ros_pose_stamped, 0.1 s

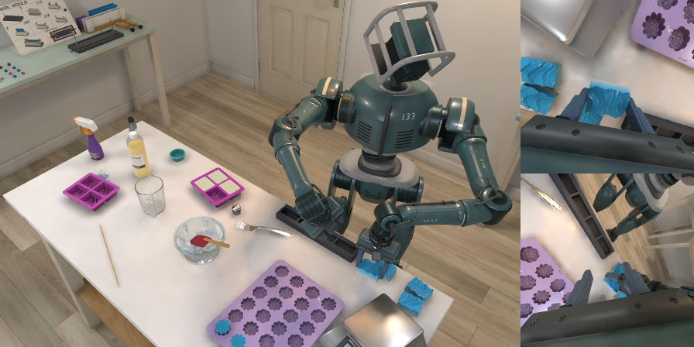R 507 -80 1117, -51 21 -83, -65 54 54, 54. L 504 49 980, 11 -6 -99, -24 -97 3, 64. Base. Camera 1369 39 2053, -71 -27 -65, -34 94 -2
right_pose: {position: {x: 0.5069, y: -0.0800, z: 1.1174}, orientation: {x: 0.428, y: -0.856, z: -0.218, w: 0.191}}
right_gripper: {position: 0.0543}
left_pose: {position: {x: 0.5037, y: 0.0491, z: 0.9795}, orientation: {x: 0.991, y: -0.120, z: 0.056, w: 0.024}}
left_gripper: {position: 0.0640}
base: {forward: 0.0000, left: 0.0000, turn_left: 0.000}

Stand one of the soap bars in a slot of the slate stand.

right_pose: {position: {x: 0.5038, y: -0.0781, z: 1.1114}, orientation: {x: 0.428, y: -0.856, z: -0.219, w: 0.190}}
left_pose: {position: {x: 0.4979, y: 0.0269, z: 0.9972}, orientation: {x: 0.975, y: -0.161, z: 0.140, w: 0.056}}
left_gripper: {position: 0.0602}
base: {forward: 0.0000, left: -0.0001, turn_left: 0.000}
